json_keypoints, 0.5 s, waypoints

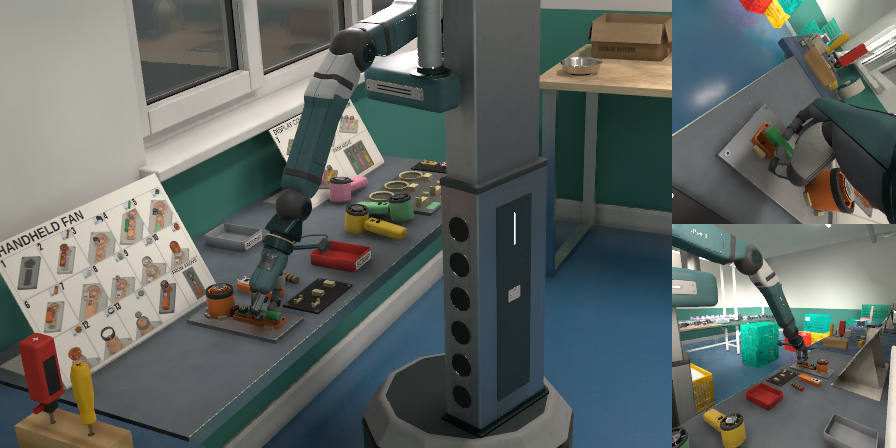R -43 674 24, 13 7 -99, -32 95 3, 6, tips 18 32 106, 18 60 108, 6 45 63. Base. Camera -1510 1743 939, 70 -61 -37, -67 -74 -6
{"arm": {"points": [-58.3, 665.6, 142.4, -39.1, 662.1, 23.3, -47.2, 686.4, 24.0], "thumb": [17.9, 32.0, 106.2], "index": [18.0, 60.5, 108.1], "middle": [6.4, 44.7, 62.8]}, "base": [0.0, 0.0, 0.000]}

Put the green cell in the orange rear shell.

{"arm": {"points": [-56.9, 666.0, 137.9, -38.2, 660.0, 18.7, -47.0, 687.2, 19.3], "thumb": [17.9, 29.0, 106.1], "index": [18.0, 63.7, 107.9], "middle": [6.4, 44.7, 62.7]}}
